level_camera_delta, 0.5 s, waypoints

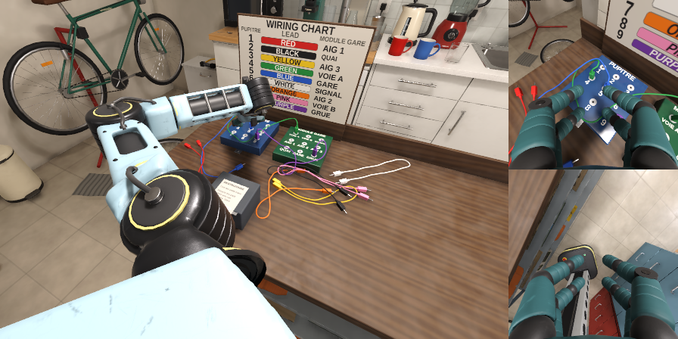R 430 337 -205, 0 100 0, 18 0 -98, 25, tips 19 -20 131, 19 20 131, -19 20 131, -19 -20 131. L -29 409 680, -18 69 70, 96 -2 26, 25, tips 18 20 131, 19 -21 131, -19 -20 131, -19 21 131. Base. Head 66 44. Camera 531, 0 69 72, 100 0 0

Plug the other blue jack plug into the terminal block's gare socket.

R500500500500500500499t500500500i500501500m500500500r500500500 L477491449470408477499t500500500i500500500m500499500r500500500 B500500500 E499500
